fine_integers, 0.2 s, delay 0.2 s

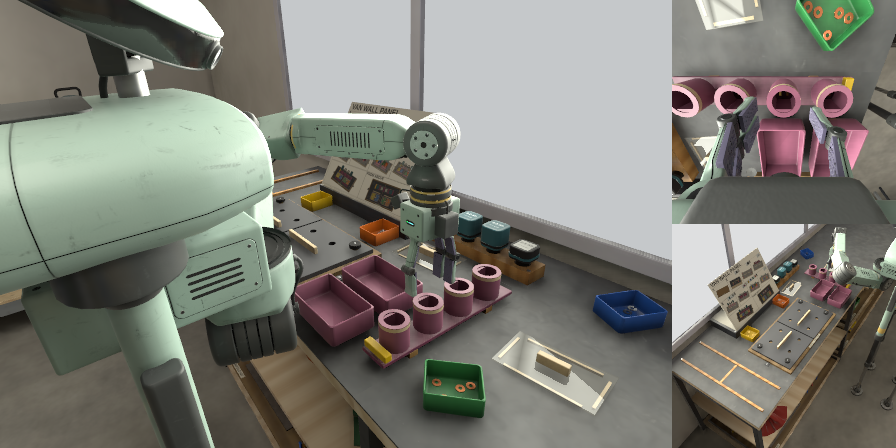R 538 -23 122, 0 0 -100, -100 1 0, 66. Base. Camera 96 -447 514, 48 77 -42, 83 -55 -7
53799,-2322,12236,-22055,22323,50,6636,0,0,0

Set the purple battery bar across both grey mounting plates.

53823,-2533,7296,-22044,22347,62,6637,-1,22,0
